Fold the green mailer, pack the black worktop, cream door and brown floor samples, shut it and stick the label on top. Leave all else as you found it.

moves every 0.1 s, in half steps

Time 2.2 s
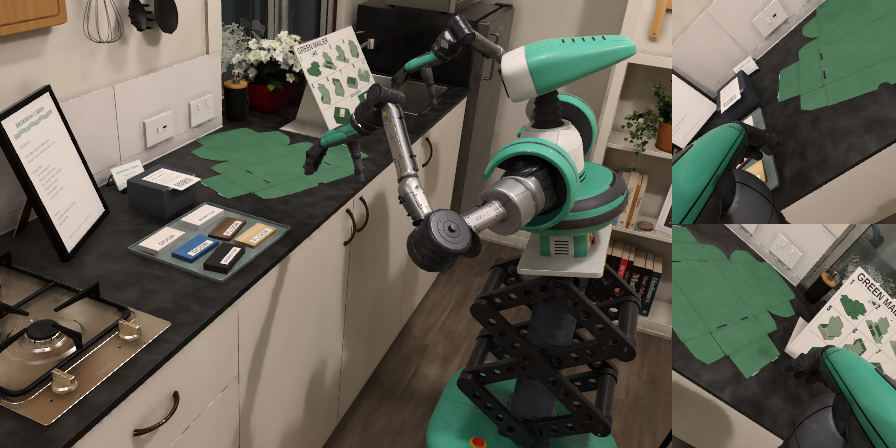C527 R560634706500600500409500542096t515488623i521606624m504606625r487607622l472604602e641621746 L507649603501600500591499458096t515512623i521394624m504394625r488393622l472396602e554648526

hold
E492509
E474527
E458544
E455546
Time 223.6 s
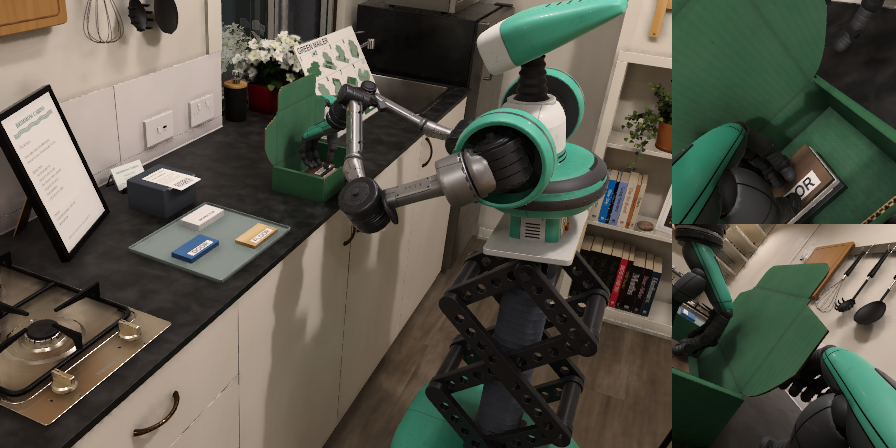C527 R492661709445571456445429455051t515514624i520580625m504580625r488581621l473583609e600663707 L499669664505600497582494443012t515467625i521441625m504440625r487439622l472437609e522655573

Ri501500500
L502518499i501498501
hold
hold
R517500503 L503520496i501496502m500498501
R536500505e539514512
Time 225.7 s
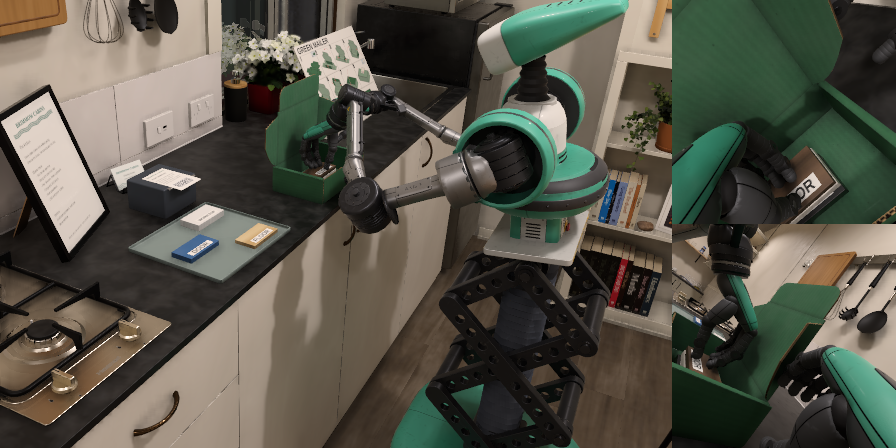C527 R505661704445570455445429456053t515514624i522583625m504581626r488581621l473583609e614670708 L499669664505600497582494443011t515467625i521442625m504440625r487439622l472437609e523655573

R496502502 Li501485502
R500502504t500503500i499497500m500497499r500497500l500498500 L499514498t500502500i501484502m500495502r500498500l500498500
R515496522503502496500t500508500i500493500m500491499r500492500l500492500 L496486496t500508500i501477501m500488501r500493500l500492500
R536488538504506494500t500512500i500488500m500488500r500488500l499488500 L490454489t500513500i500473500m500483501r501491499l499487500
R555476526506514490500t500511500i500488500m500489500r500488500l499489500 L488426481503504501500t500517500i499479498m500481499r501487500l499484500
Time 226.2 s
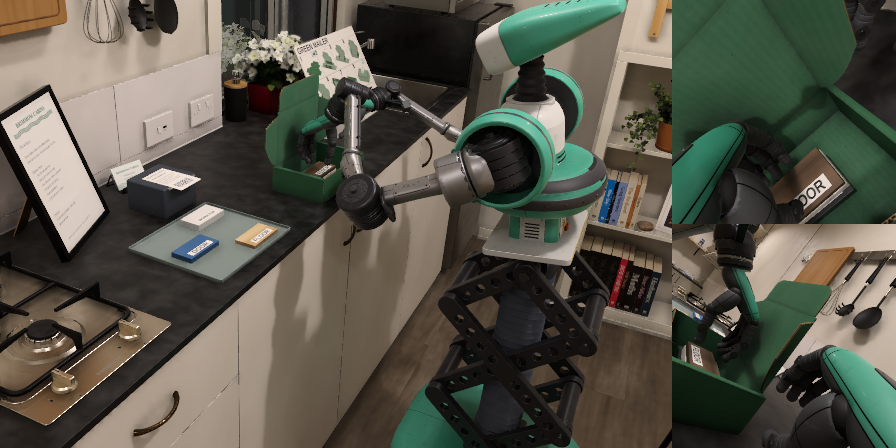C527 R510659710445573459442432456034t515522624i521572625m504571625r488571621l472574609e617670710 L498663662505600496582493443040t515476625i522416626m504426627r488432621l472427609e522653574

R566466499508522485500t500510500i500489500m500489500r500488500l500488500 L489420470506510504500t500513500i499497499m500489499r500489500l500487500
R565460470509526482500t500509500i500490500m500495500r500495500l500495500e590480529 L487446455512520507500i500506500m500496499r500490500
R556460450511528481500t500503500i500496500m500495500r500495500l500494500e583470528 L482478444516526510500
R536468442510530479500t500503500i500496500m500497500l500497500 L478498442519530511500m500501500
R519472444508530480500i500499500m500499500 L478500442521532510500i500502500m500501500
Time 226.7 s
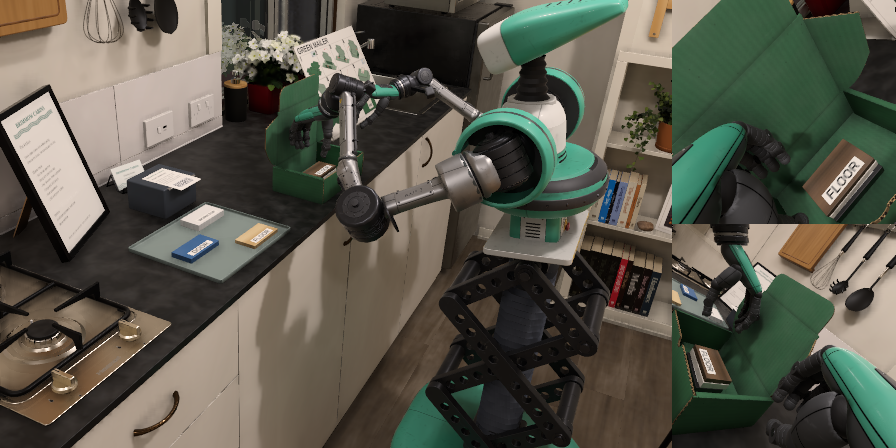C527 R524650700451584479422446467016t515531624i521562625m504562625r488562621l472564609e637664717 L493654650498600509568508427053t515486625i521419626m504419626r488420622l472417609e520653560

R499480447505530479500t501510497i500495499m500498499 L478502442521532510500r500499500
R482482449503530479500t500501500i500499500m499500500 L478500442519530511500
R475484450503530479500t501507498i500497499m500498499 L479500444519530511500
R473486449505530478500t500496502i500501501m500499501 L479500444519530511500
R473486449505530479500t500502500i500499500m500499500 L478500442520532508500
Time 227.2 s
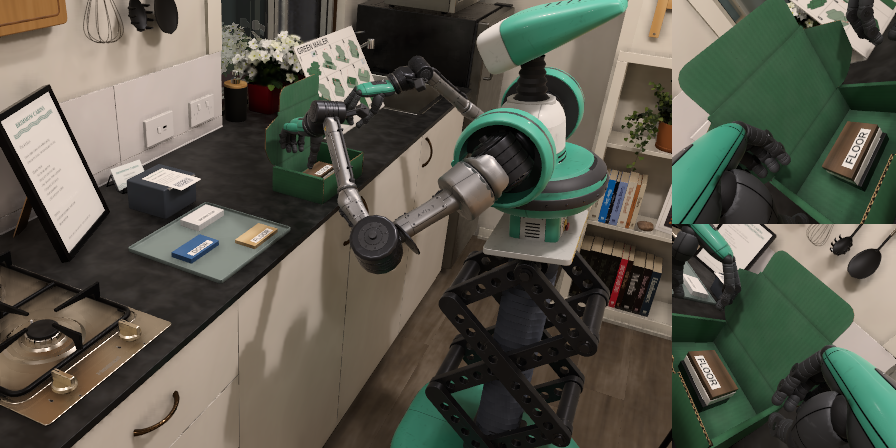C527 R520647689463592492409462487008t515537623i521559625m504561625r488561621l472563609e626658720 L488653638493596526546526415052t515487625i521420625m504419626r488419621l472417609e527658537

R471486450505530479500t500496501i500502501m500500501 L478500442520532508500
R466494450503530479500 L478502442521530510500
R461506448501530479500 L479500444519530511500
R456518446500530482500 L477500444519530511500
R451526446500530482500 L472502447521530510500
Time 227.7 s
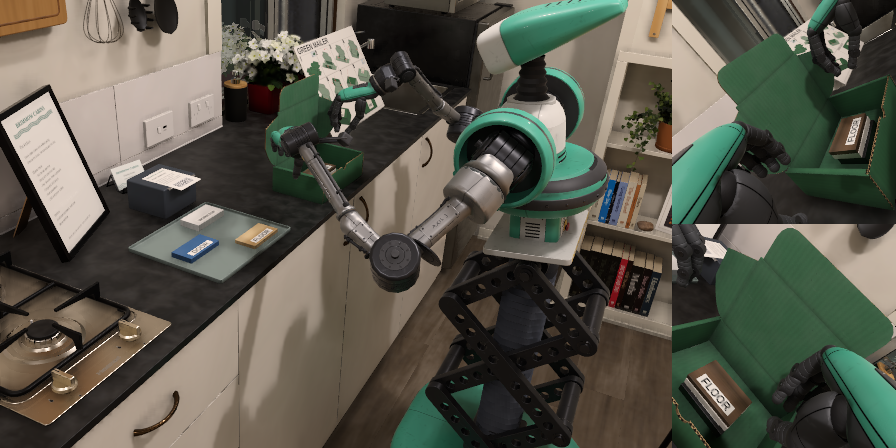C527 R510648674481598502403481515012t515533624i521561626m504561626r488561621l472563609e600655713 L482653622495588546516547413052t515487625i521420625m504419626r488419621l472417609e535660524

R448532448497528481500 L455510464522528509500
R449534451497526481500 L437516484523524506500
R461540461498520483500 L423522507523518502500
R474544475497512486500 L417526521522514500500
R486546485496506487500 L419526531521510501500
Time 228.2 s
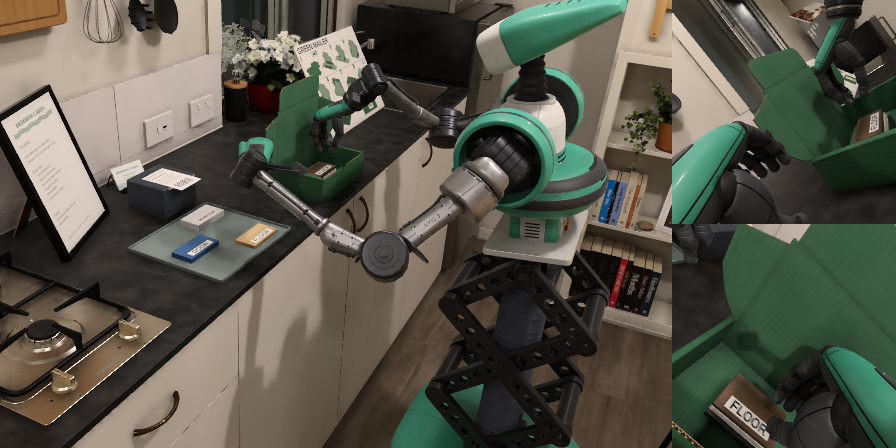C527 R500657665497600501405496532012t515533624i521561626m504561626r488561621l472563609e584653700 L466657621501577563500563423052t515487625i521420625m504419626r488419621l472417609e531663536

R491542491494502487500 L424522535519508502500
R494542492495500489500 L440518545512504501500
R494540492496500488500 L458512554504502500500
R497524495 L487508555
L511502550
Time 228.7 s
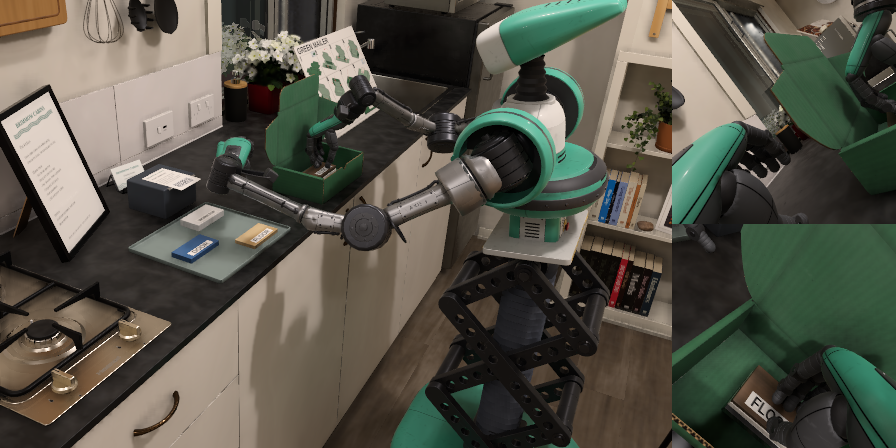C527 R498668662507600498406507533012t515533624i521561626m504561626r488561621l472563609e582655696 L453661635504571571496571429052t515487625i521420625m504419626r488419621l472417609e523658554

R502500499 L527500547
L527498542
L518500527
hold
hold
hold
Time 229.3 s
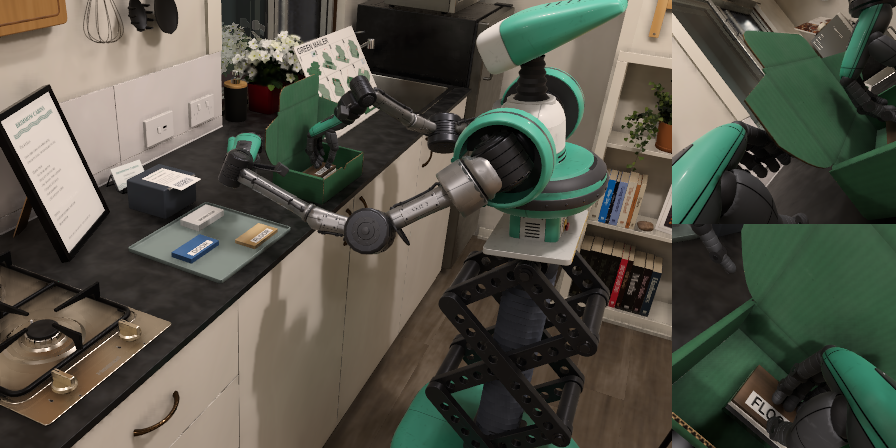C527 R499668662507600498406507533012t515533624i521561626m504561626r488561621l472563609e583655696 L458661642504571570496570429052t515487625i521420625m504419626r488419621l472417609e525661556

hold
R501504502 L502500499
R501510502
R500514500
R499514498
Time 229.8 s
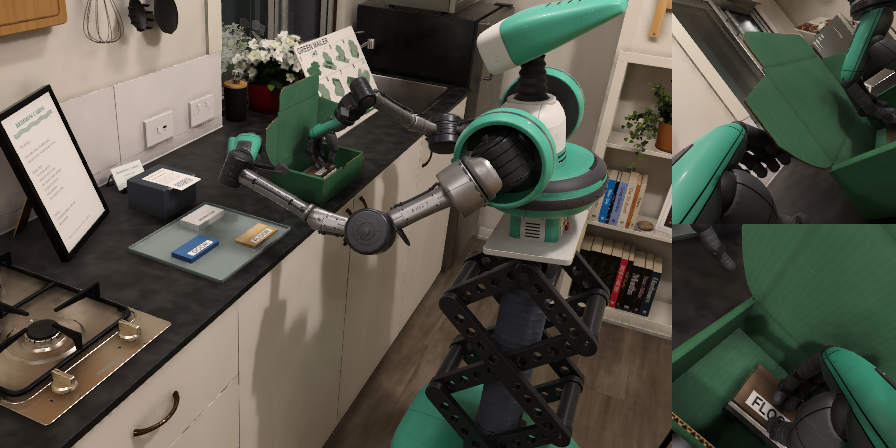C527 R499669662506600498406507533012t515533624i521560625m504560626r488561621l472563609e583656697 L458661642504571570496570429052t515487625i521420625m504419626r488419621l472417609e525661556

R502518499
hold
Rm500501500
R502518499i500502501
Ri500503501
hold
R504518498500498496500i500504501m500502500
Rm500502500
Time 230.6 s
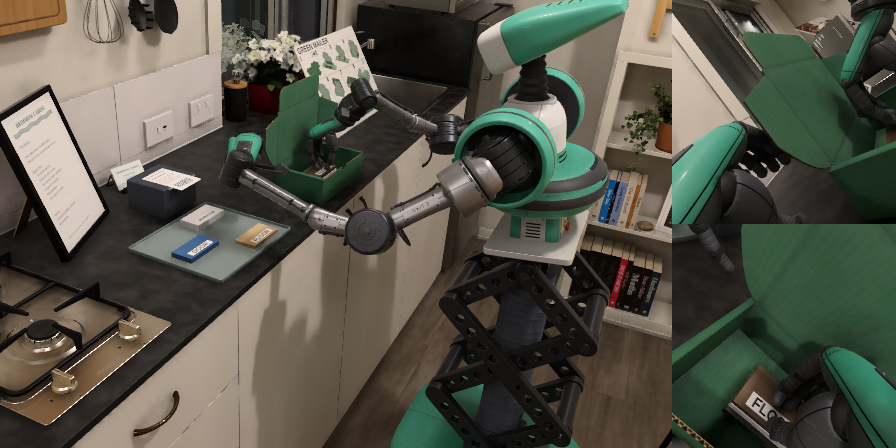C527 R498669662505600498406505533011t515533624i521559625m504560625r488561621l472563609e584656697 L458660642504571570496570429052t515487625i521420625m504419626r488419621l472417609e525661556

Ri501504501m500502501
Ri501505502 L499500498
R502518499 L507500483500502500500
L515500466
Rm500501501 L525502461500502500500
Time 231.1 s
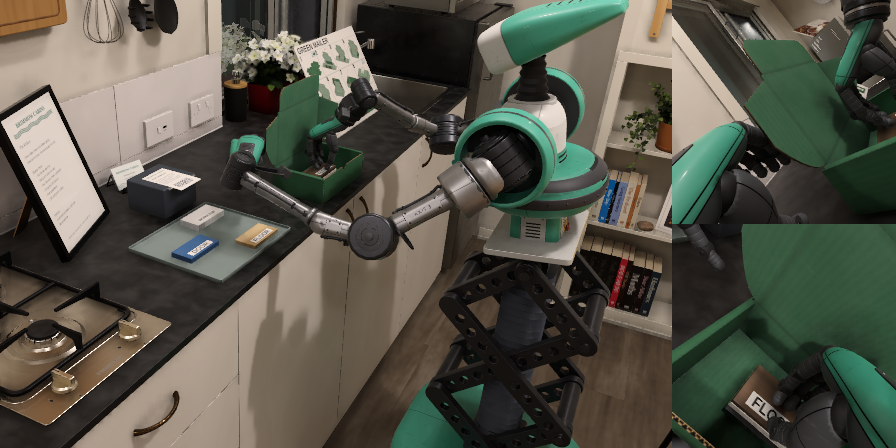C527 R498669662505600497406505532012t515533624i521559625m504561625r488561621l472563609e584656697 L460660638504571570495570429052t515487625i521420625m504419626r488419621l472417609e526662553

L532502466e520522454
Ri501506502 L540504478e524524457
Rm499501501 L544504490e527524464
L546502504e526522476
Ri500507502 L545502518e522518485
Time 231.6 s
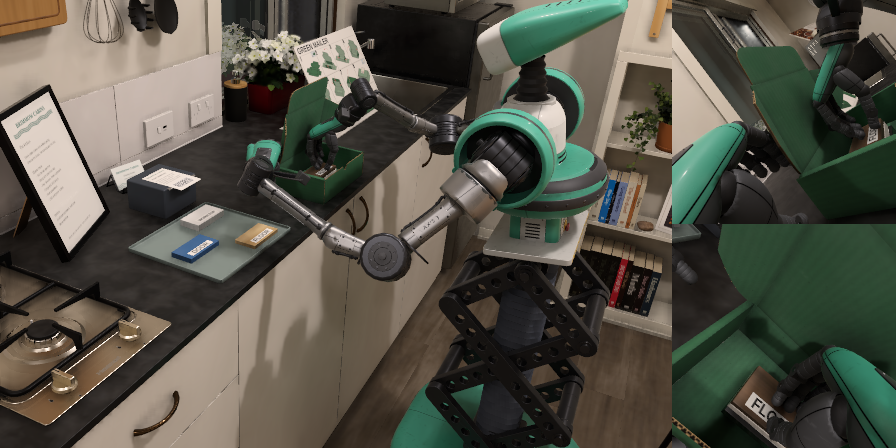C527 R498669662505600498406506532011t515533624i521558625m504560625r488561621l472563609e583656697 L470661633504571570496570429051t515487625i520422625m504419626r488419621l472417609e532668543

Ri500508503m500502502 L539502530i501498500
Ri501509503 L530502534
L508502512i502496501
Ri501510502 L484502486i502495501
Rm500502501 L465502475i501495500
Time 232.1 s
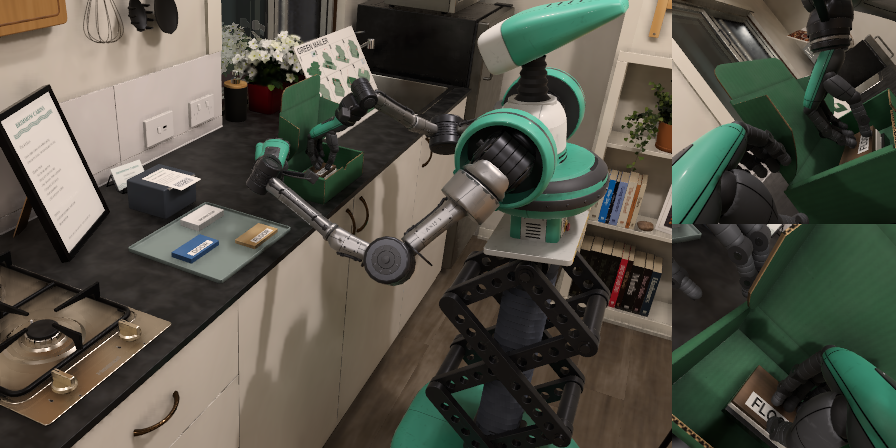C527 R499669662505600498406505532011t515533624i521559625m504560625r488561621l472563609e583656697 L474661635504571570495571429052t515487625i522420626m504420625r488419621l472417609e534670542

L460500477
Ri501510502 L474500488
L489500496i500501500
Ri500511502 Li499502500
hold
Ri500511503
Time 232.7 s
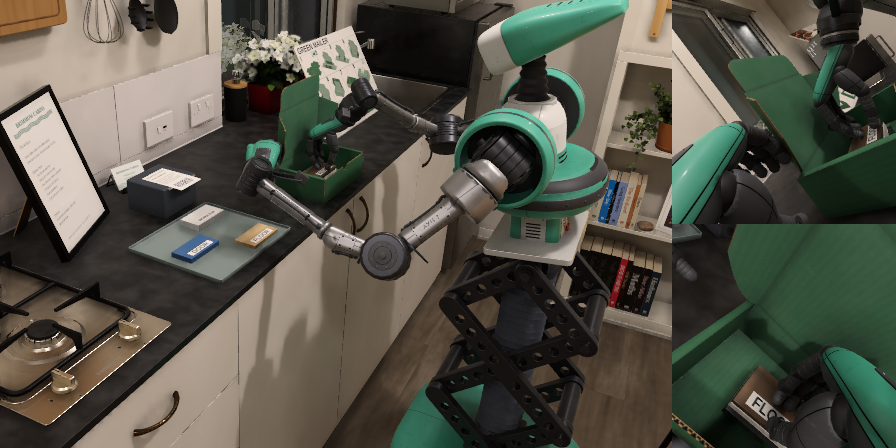C527 R499669662505600498405505532012t515533624i521560625m504561625r488561621l472563609e583656697 L470661633505571570495571429052t515487625i521419625m504420625r488419621l472417609e532668543

Li500501500
L495504503
hold
L495504503
Ri501511502
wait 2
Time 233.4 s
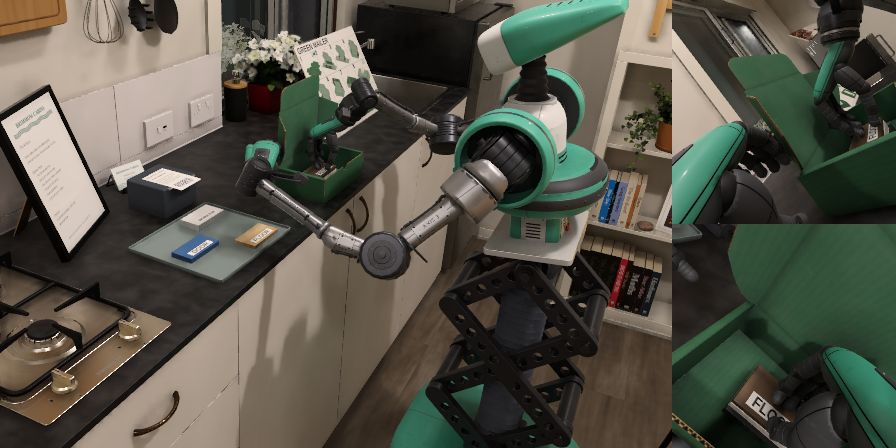C527 R499669662505600498405505532012t515533624i521560625m504561626r488561621l472563609e583656697 L469661633504571570495570429052t515487625i521420625m504420625r488419621l472417609e532668544

R504488503t500495500i501516502m501507501r500505500l500505500 L485490478500504500500t500495500i500505500m500505500r500505500l500504500
R508454507t500489500i501524501m501514500r500510500l500509500 L471476454500508500500
R512424512501498502500t500487500i500520499m501515499r500510500l500511500 L464466440498508496500t500495500i500505500m500505500r500505500l500504500
R521414516501494506500i499503498m500508499r500510500l500510500 L468462444496508491500t501493499i500504500l500503500
R536432527503486514500i499494499m499502500l500506500 L481466471489502483500t500499500i500501500l500501500
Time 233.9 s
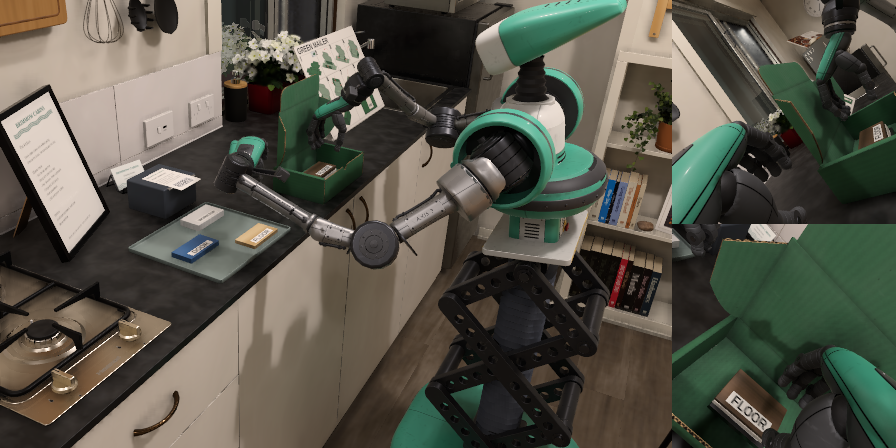C527 R502654665503600498404503529043t515520624i521581626m505576625r488573622l473576609e582652699 L462654621512572569494569428039t515479624i521426625m504425625r488424622l472422609e527661543

R548456539504480522500i500491500m499499500 L492472502483498475500l500501500
R553472545504476527500i500495500 L499478521480496472500
R552472546504476527500 L499478525479494470500t500501500
R549474545504474527500 L500478522480494469500
R544480545502474526500 L499478521481494471500
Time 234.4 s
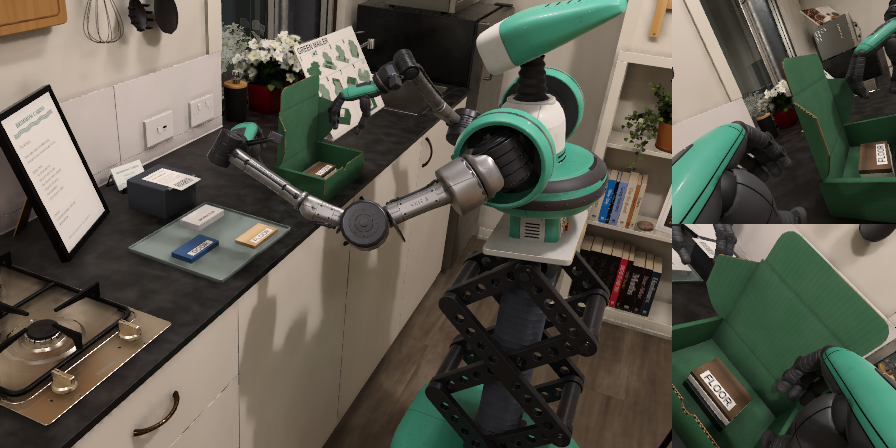C527 R513646676481598501402480510040t515519624i521575625m504575625r488575622l473577609e600656712 L462649625527577557512556418041t515481625i521426625m504426625r488425622l472422609e521653547

R538488550498472523500 L499478521481494471500
R532496556496470520500 L499478521481494471500
R526500558495468518500 L499480521480494472500
R526502558495466518500 L500480522480494472500
R526502558495466518500 L499480521481494471500
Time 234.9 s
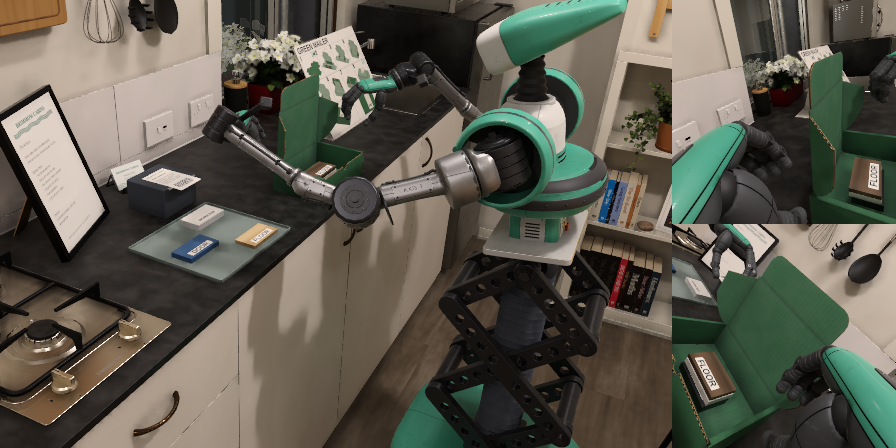C527 R521644689463593492409462484040t515519624i521575625m504575625r488575622l473577609e624660719 L463644630545577545528535411041t515481625i521426625m504426625r488425622l472422609e516644553

R525502559493468517500 L499480521481494471500
R522502558493468517500 L501480520480494469500
R517502556491470513500 L501480520481494471500
R499498543485478501500 L500484518483494475500
R477492527480486486500 L498486514486496480500
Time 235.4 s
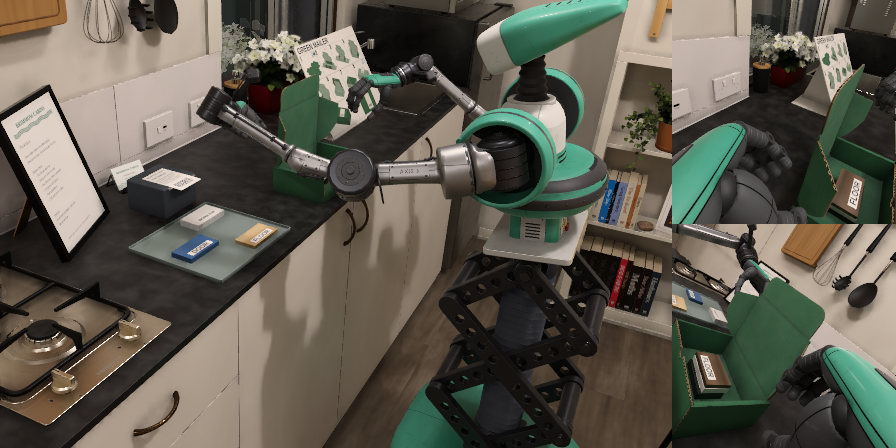C527 R525644703458586472420450466040t515519624i521575625m504575625r488575622l473577609e633661719 L464638635564569535540509409041t515481625i521426625m504426625r488425622l472422609e514634563

R464488513477494476500 L499492507492498488500
R461488506477500471500
R460488504477502471500
R460488504477502471500
R460490504477502471500
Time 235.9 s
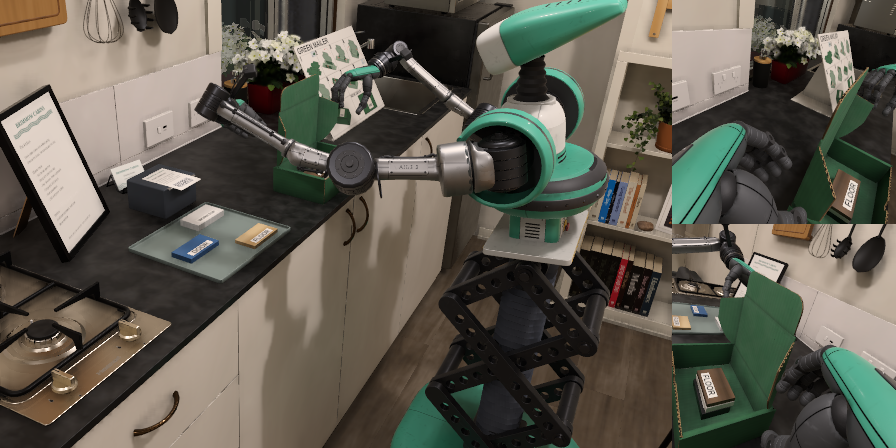C527 R515641705481586452410465474040t515519624i521575625m504575625r488575622l473577609e615655720 L463638636566568533540506409041t515481625i521426625m504426625r488425622l472422609e513631565

R460490504477502471500
R461490506477502471500
R461490506478502473500 L500500500
R462490503478502473500
R462492503478502473500
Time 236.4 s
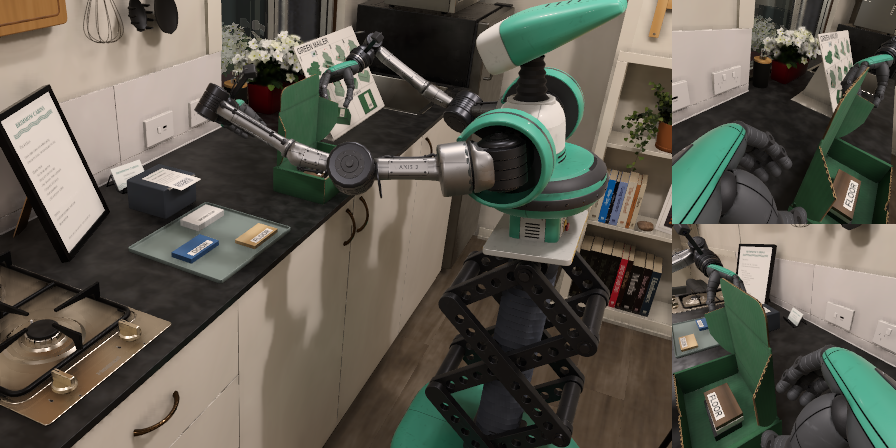C527 R505639705501575434403485481040t515519624i521575625m504575625r488575622l473577609e598646717 L463638636566568533540506409041t515481625i521426625m504426625r488425622l472422609e513631565

R467492505481502476500
R473494504484502481500
R485496501490500489500
R496498500
hold
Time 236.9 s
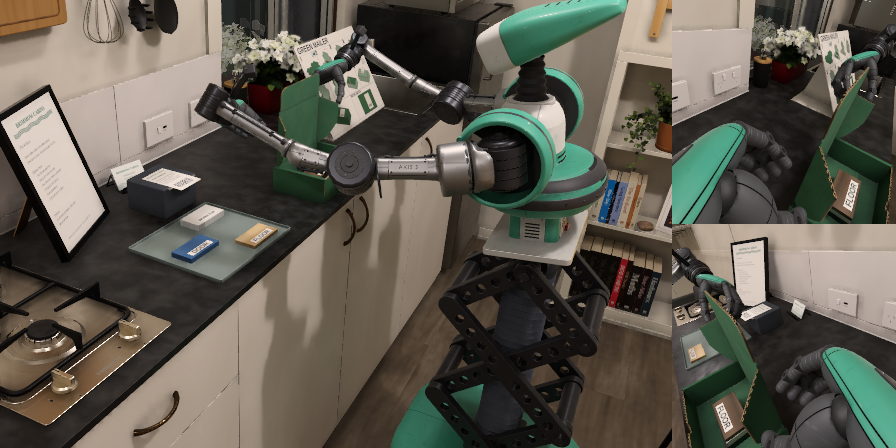C527 R501638706510567426402494482040t515519624i521575625m504575625r488575622l473577609e589638713 L463638636566568533540506409041t515481625i521426625m504426625r488425622l472422609e513631565

hold
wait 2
L502498499
hold
L502498499
hold
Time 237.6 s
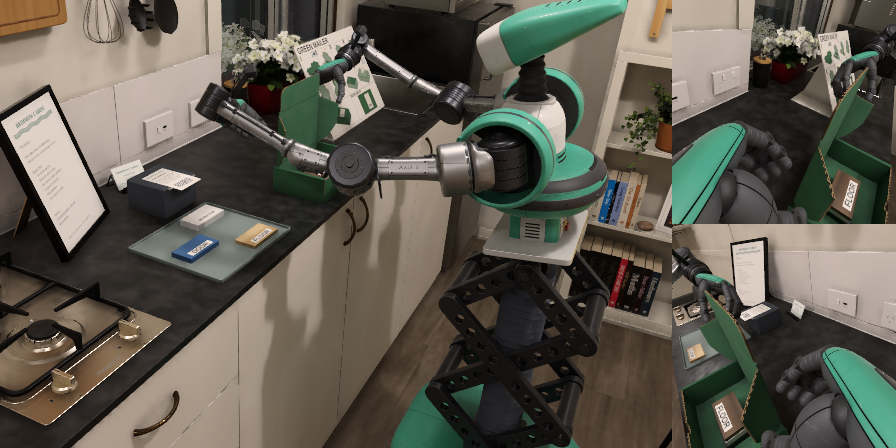C527 R501638706509567427402494482040t515519624i521575625m504575625r488575622l473577609e589638713 L464638636566568533540506409041t515481625i521426625m504426625r488425622l472422609e513631565

hold
R490498480 L512500519
R479498461 L523500538
R475500450501500497500 L529500546e501514502
R478500451 L528498544499498498500e503514501
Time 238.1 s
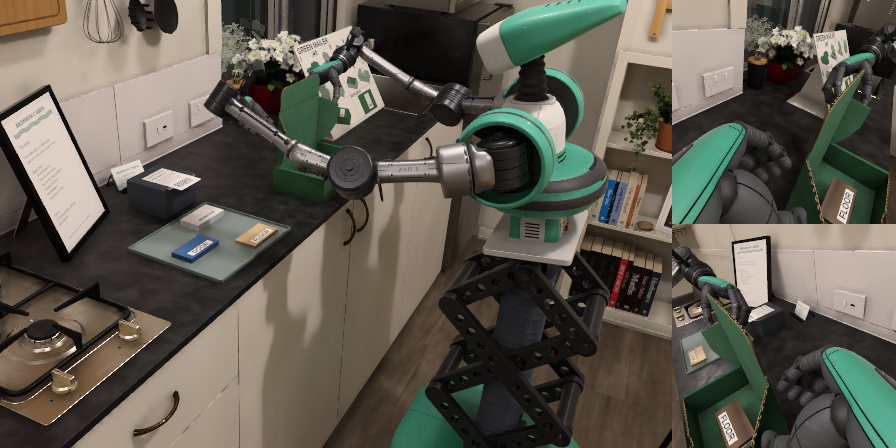C527 R497638698510567427402495482040t515519624i521575625m504575625r488575622l473577609e587639711 L468638643566568533540506409041t515481625i521426625m504426625r488425622l472422609e514633566

R490502452501500502500 L531500536500498500500
R499502453501500506500 L538502528503500505500
R509510460506500513500e526534507 L539510516506500513500
R516516465510500520500 L537514506512500519500
R523522473513500527500 L533520495515500526500t501498500
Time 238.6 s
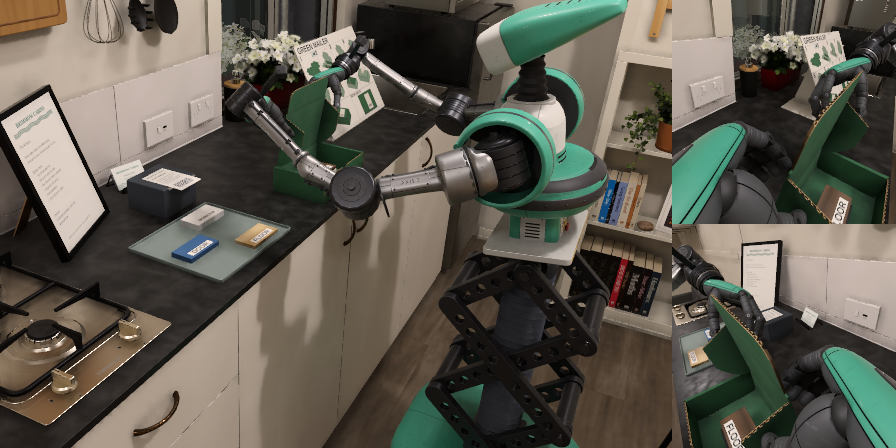C527 R498640688503572431403486481042t514518624i521575625m504575625r488575622l473577609e591646711 L477640648558572537539515409043t514483625i521425625m504426625r488425622l472422609e516642561

R525524479513500531500 L532524489518500531500
R529524481515500535500 L531524487519500533500t502497500
R530524483517498534500r500498500l500499500 L529522486519500533500
R530522485517498534500t501506500i500496500m500498500r500494500l500494500 L528520484517500534500t502496500
R529522486517500534500t501508499i500495499 L526520485517500534500
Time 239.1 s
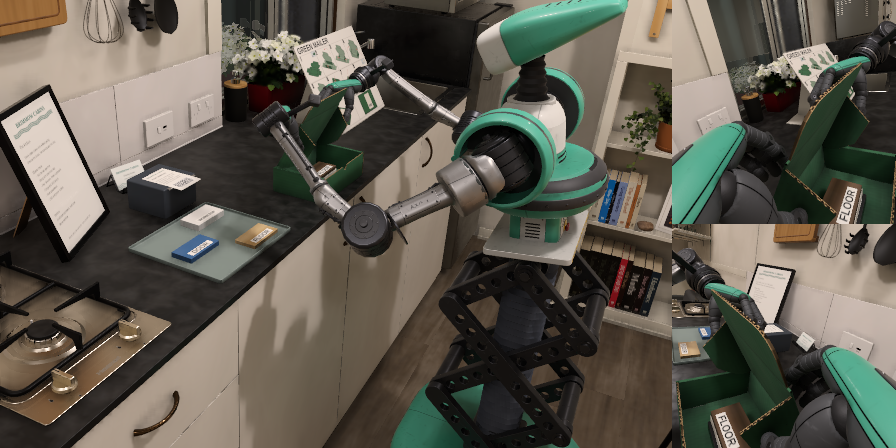C527 R504645684479579443411460477042t515519624i521577626m504574625r488572622l473574609e605658713 L484646645535580549531540414041t515482625i521425625m504426625r488425622l472422609e522655547

R527524487517500534500t500507499i500494499 L524522486519500533500t501496499
R526526489517498534500 L524524486519500533500
R524528490517498534500t500503500i500495500 L522526487519500533500
R522528491518498531500t500501500i500496500 L519526488517502534500
R520526495520494526500 L515524490511506530500t500498500
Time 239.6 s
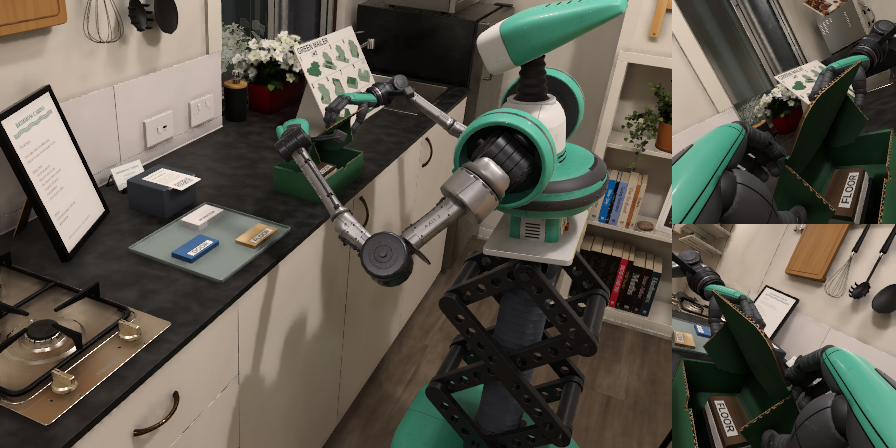C527 R510651682456578455427440468040t515520624i521577626m504573625r488569621l473571609e619668712 L489652641511578562515560421040t516480624i521425625m504426625r488425622l472422609e532665536

R513524500520488517500t499500500i500496500 L509522491502512526500
R507518505522482505500i500496500m500501500 L500516491492518520500
R504512512523476493500 L492510493483524515500t500499500
R502508513525472488500t501501500i500496499 L489506492475526512500t500501501
R502508513525474488500 L491506491475526512500
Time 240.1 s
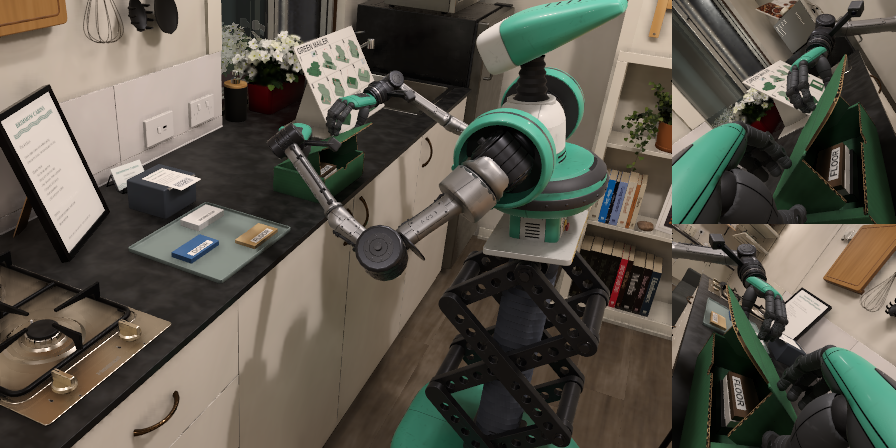C527 R512655684464586464435449443042t514519624i521578626m504574625r488569621l473571609e617665713 L488655639508586550490550414040t516480624i521425625m504426625r488425622l472422609e530663538

R506516508520478490500m500501500r500506500l500506500 L497514490480522510500t499502500
R511526504513484491500 L505524491486516507500
R514538497508492494500i500495500 L510536493
R515542495i500495500 L513542494496502502500
R512530496i500494500 L511530495i500501500
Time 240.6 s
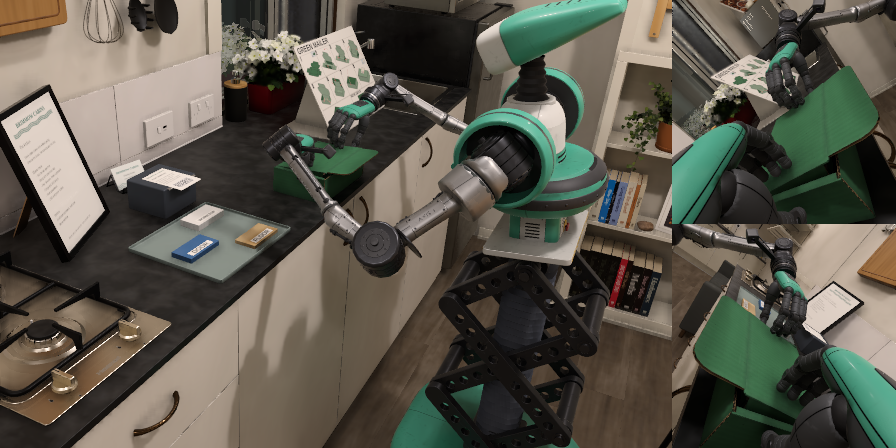C527 R515663684472591469438458433041t515519624i521575625m504575625r488575622l473577609e615664714 L489664637509591541480542412041t515481624i521425625m504425625r488425622l472422609e528662539

Le502498490
Rm500499500
hold
R500496500t500497500i500501500m500502500r500502500l500502500 L498496501
R504468504502508499500t500492500i500508500m500509500r500508500l500506500 L490474498
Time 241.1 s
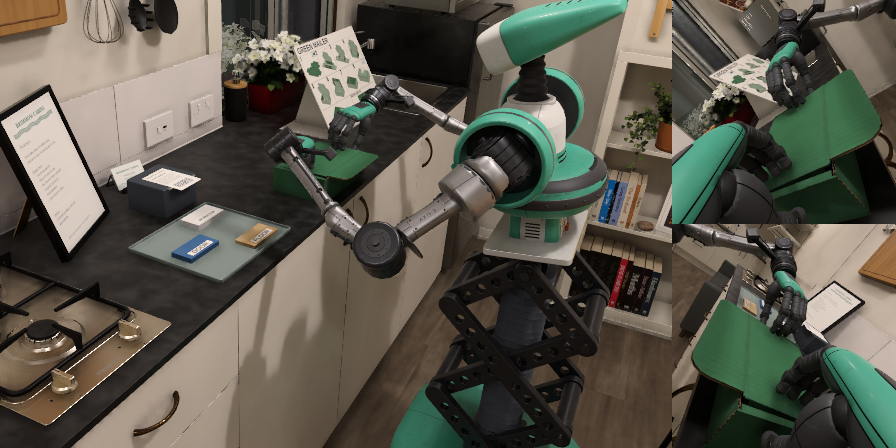C527 R515663684472591469438458434042t515518624i521574626m504576625r488576622l473578609e616664714 L489664636509591541480542411041t515481624i521426625m504425626r488425622l472422609e529661538

R509436509504516498500t500486500i501516500m500514500r500513500l500513499 L479450497
R514410511504524496500t500483500i500520500m500516500r500516500l500516497 L459440507502500499500
R517404507505528493500t500482500i500516500m500517500r500515500l500516495 L440446523504500498500
R519412497507534492500t500482499i500516499m500517500r500514500l499514494 L427458538506502499500
R522430485506536490500t500487498i500512498m500513499r500514500l499510495 L426468550506502499500
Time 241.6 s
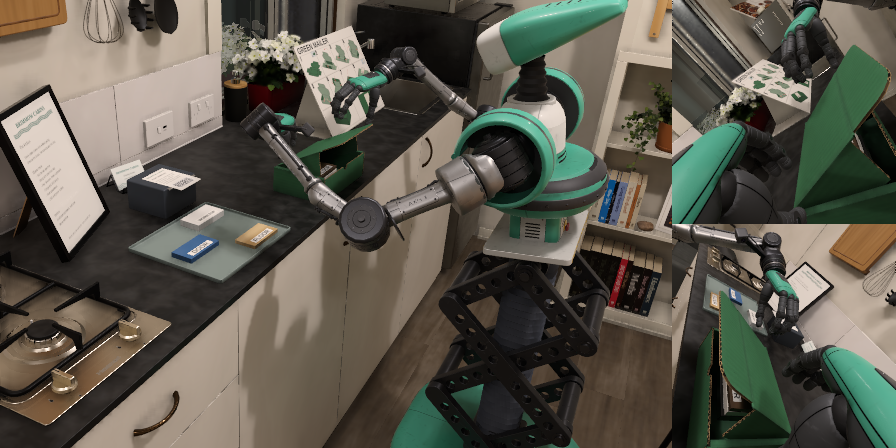C527 R519641686470594481421465449094t515492624i521601625m504602626r488599622l472601604e616656720 L476651642510589544480545413041t515481624i521425625m504425626r488425622l472422609e521653549

R522444478505538491500 L443480570504500500500
R523450473504538489500 L466490586503500501500
R520456468504538489500t500499500i500503499m500501500 L488500597
R513462463505538488500 L501508598
R495476449504538489500 L516518590501498502500
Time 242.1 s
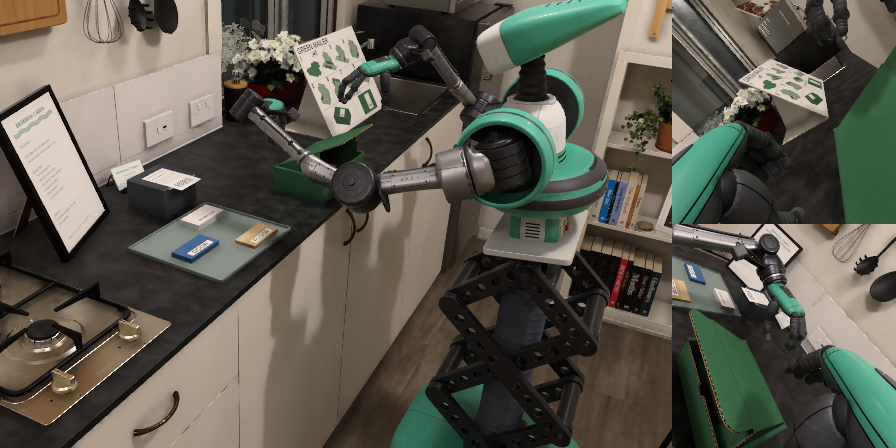C527 R524630678475597494406475478096t515487623i521604625m504607625r488607622l472605602e611646723 L470650665511589545479546414041t515481624i521425625m504425626r488425622l472422609e517644571

R480490436502538490500 L526526581
R470498426501538488500 L533530566
R468502422501538488500 L530528552
R466502423502538490500 L519516529
R467504425502538490500e418452447 L507504510
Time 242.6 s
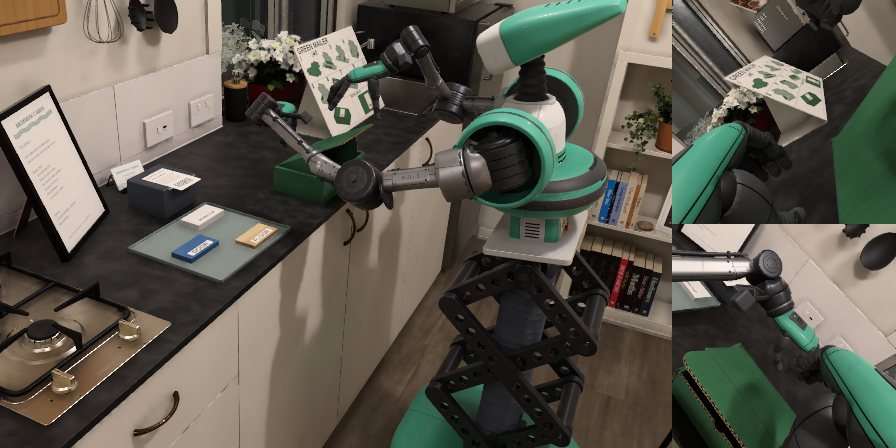C527 R516630659485599501402485512096t515488623i521605625m504607625r488607622l472605602e589638713 L476655678510589545480546414041t515481624i521425625m504425626r488425622l472422609e520646579

R471502432500534491500e435442454
R477502444501528493500e452446461
R487500469501516497500e472466476
hold
hold
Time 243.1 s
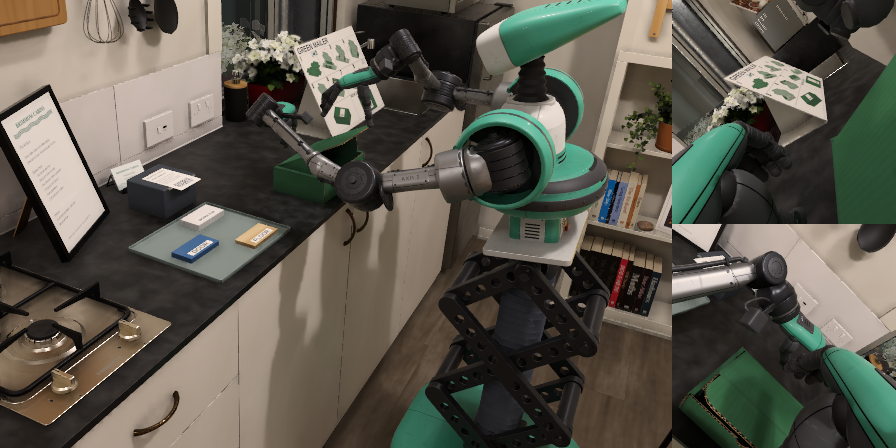C527 R512631649490599503405489528096t515488623i521605625m504607625r488607622l472605602e578628704 L476656678510588545480547414041t515481624i521425625m504425626r488425622l472422609e520646579

hold
hold
hold
L504518498e500506491
L505536497
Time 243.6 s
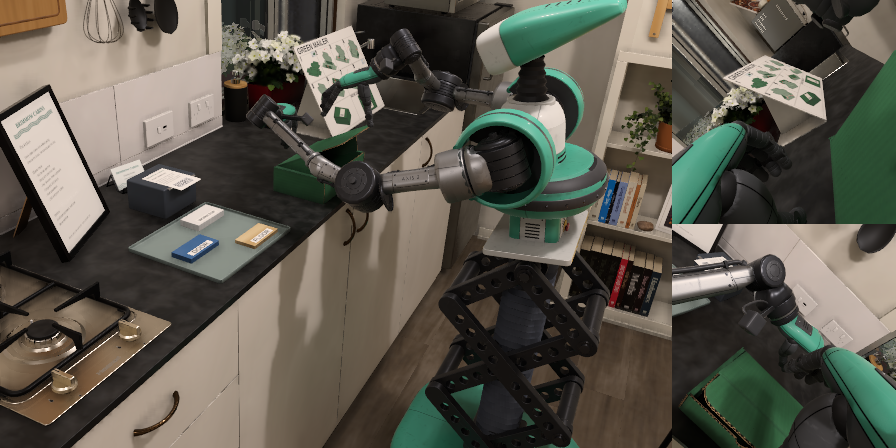C527 R512631650489599503405489528096t515488623i521605625m504607625r488607622l472605602e578628704 L477657678510588546480547414041t515481624i521425625m504425626r488425622l472422609e520646579

L507544496
R500504500499500498500 L509538496
R496524504498500492500e506492508 L513532494500498500500
R490546507496500487500e511496513 L513522494
R487556509495500485500 L509514496
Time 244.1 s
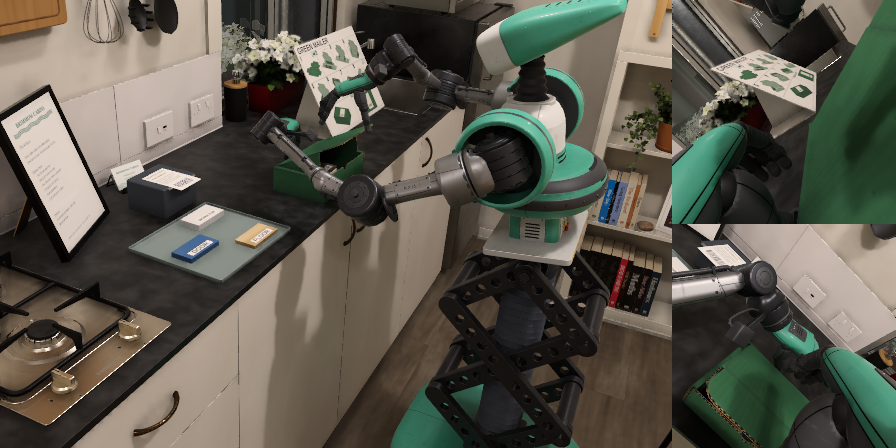C527 R511637650496600501404496528096t515488623i521605625m504607625r488607622l472605602e579627706 L479666676510588546480547414041t515481624i521425625m504425626r488425622l472422609e522653575

R487558509496498487500
R487550509
R490542507501500502500 Lt501500500
R498536501502500508500
R505536497504500512500
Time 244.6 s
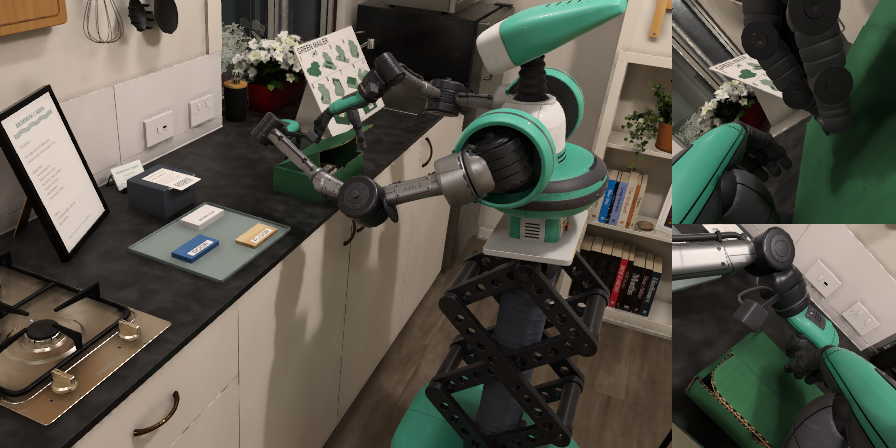C527 R508648652498600500404498527096t515486622i521605625m504607625r488607622l472605602e581633707 L479667676510588546480547414041t514481624i521425625m504425626r488425622l472422609e522653575

R508538498506500522500t500502501
R508536498508500530500t500503501
R504532500508500534500 Lt502500501
R497528504507500532500t500505501 Lt503500501
R487520509506500526500t499505501
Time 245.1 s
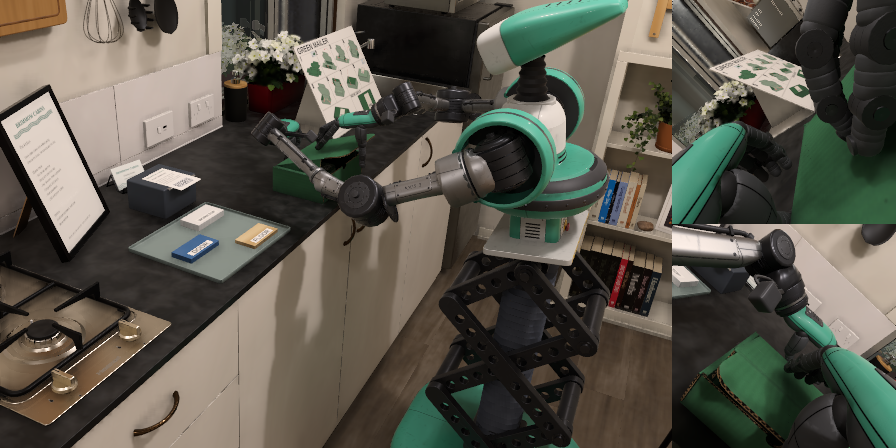C527 R509657652472596507408471526096t516485622i521605625m504607625r488607622l472605602e588640711 L479667676510588546480547414040t512481625i521425625m504425626r488425622l472422609e522653575

R476512514505500515500t499505502 Lt505500500
R469506518t499505502 Lt507500500
R464508522499502498500t499505502 Lt511501501
R461508524497502490500t499510503
R455510527496502487500t498515505 Lt518502502
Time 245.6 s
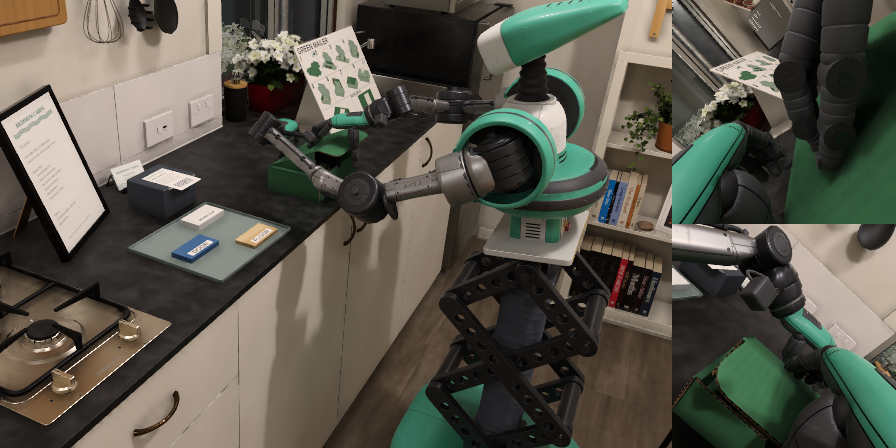C527 R503657655470595508408469525096t516481621i521608623m504608625r488607622l472605602e588641711 L478666676511588546479547414039t501480623i521425625m504425626r488425622l472422609e522652576

R455510527495502485500t498516505 Lt521502502
R465516519495500480500t498514504 Lt522502501
R480512510497500484500t499512503i500494502m501496501 Lt518501500
Rt500508502i500494502m501496501 Lt514501499
Ri500495502m500498501
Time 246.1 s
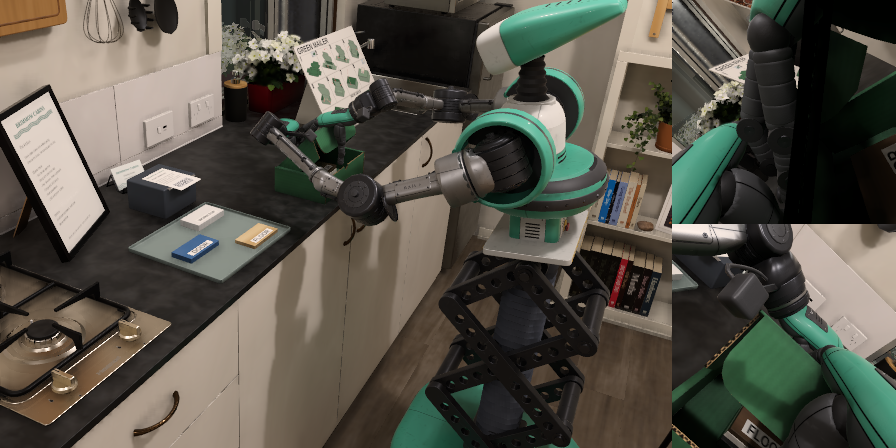C527 R497658658478597506406477527096t515493624i521606624m504606625r488607622l472605602e586640710 L479666676510588546479547414041t522481625i521425625m504425626r488425622l472422609e522653575

R498504501t500504501m500500501 Lt506501499
Ri501498501m500501500 Lt504501500
R502500499500500500500t500502500 Lt503501500
R512494496502500508500 Lt501501501
R519486493504500518500t500501500 Lt500501500
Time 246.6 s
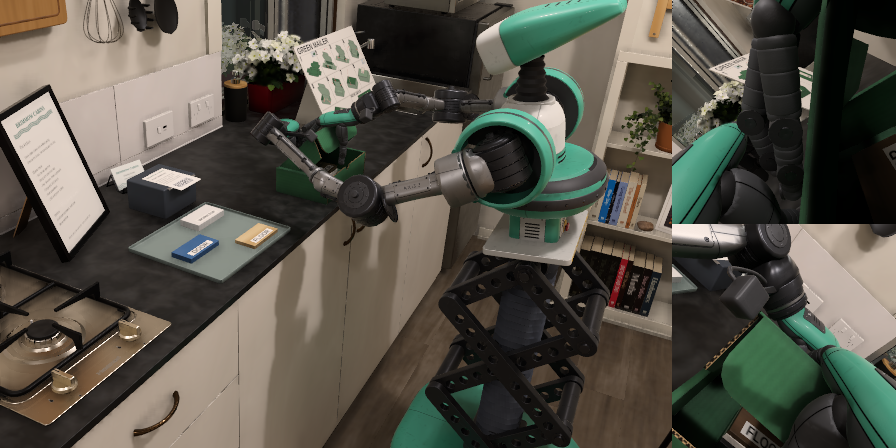C527 R498658657474596507407473526096t515494624i522604625m504606625r488607622l472605602e586640710 L479667676510588546480547414042t524482625i521425625m504425626r488425622l472422609e522653575

R526476489507500528500t500499500 Lt498500500
R533472486509500531500t500499499i500501500 Lt497500500
R537470484510500533500t500499499 Lt496500500
R539466481508500530500i499502499 Lt494500500
R541460480506500522500t500496500i499502499 Lt494499500
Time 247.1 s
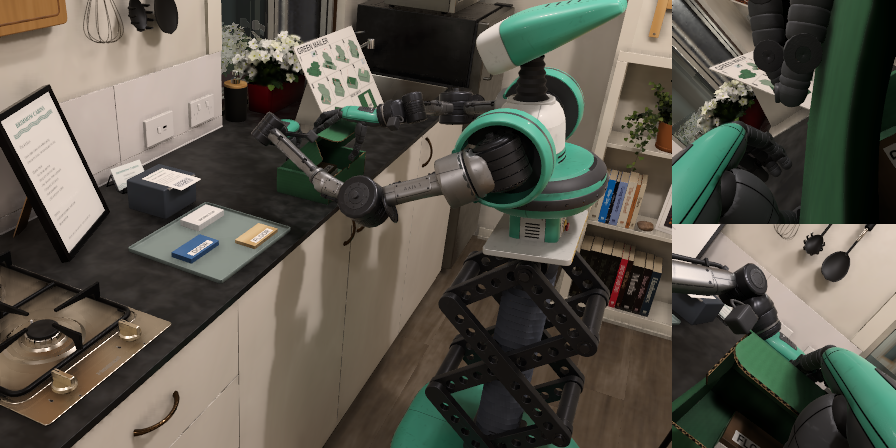C527 R507649654449585514418447523096t515492623i521603625m504606625r488607622l472605602e591642713 L479667676510588546480547414041t518482624i521425625m504425626r488425622l472422609e522653575

R537452480t500495500i500503499
R528446484500500496500e482472495
R517452489496498488500e481468494
R506470495497500490500i500501500
hold
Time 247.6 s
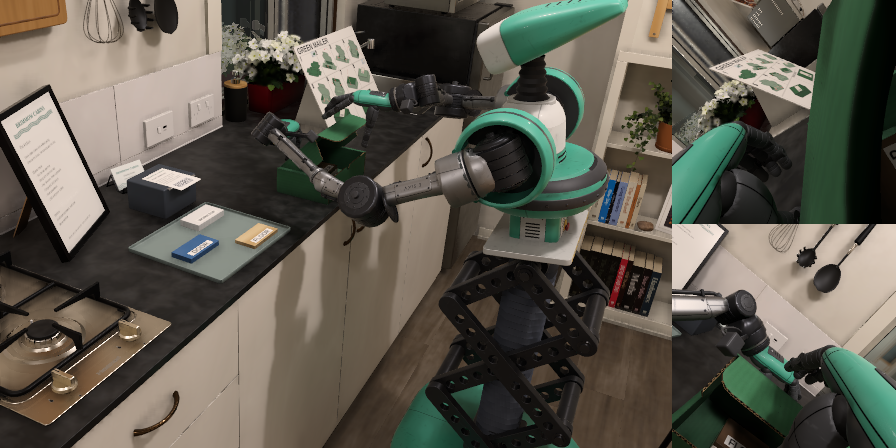C527 R512639650452587514417450524096t515488623i521606624m504606625r488607622l472605602e588637712 L479667676510588546480547414041t515481624i521425625m504425626r488425622l472422609e522653575

hold
hold
R503484501497500490500t500504501i500492501m500496500r500495500l500497502
R501466502495500480500t500510501i500486501m500490500r500490500l501493504
R496452504493500472500t500511501i500486501m500488500r500489500l501491505
